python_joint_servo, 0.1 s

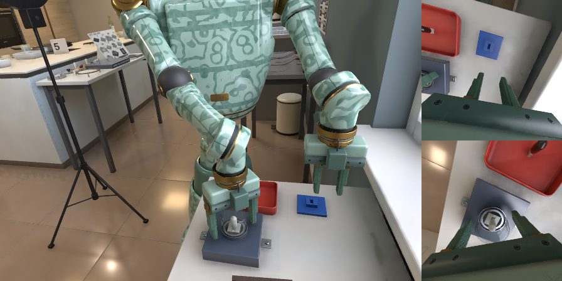R joints 49 -22 -7 39 137 104 148, 538 -11 49, 0 0 -100, -35 93 0, 85. L joints 40 12 -24 80 76 -138 57, 516 203 108, -1 0 -100, 29 96 0, 36. Torso joints 374. Base. Camera 978 -44 490, -89 0 -46, 5 100 -9
right.servo_j([0.857, -0.387, -0.125, 0.675, 2.391, 1.807, 2.589])
right.gripper.move(0.085)
left.servo_j([0.696, 0.207, -0.410, 1.390, 1.331, -2.413, 1.000])
left.gripper.move(0.036)
torso.move(0.374)
base.move(0.000, 0.000, 0.000)

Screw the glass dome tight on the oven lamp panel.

right.servo_j([0.857, -0.387, -0.127, 0.683, 2.387, 1.819, 2.587])
left.servo_j([0.696, 0.207, -0.410, 1.389, 1.330, -2.412, 0.999])
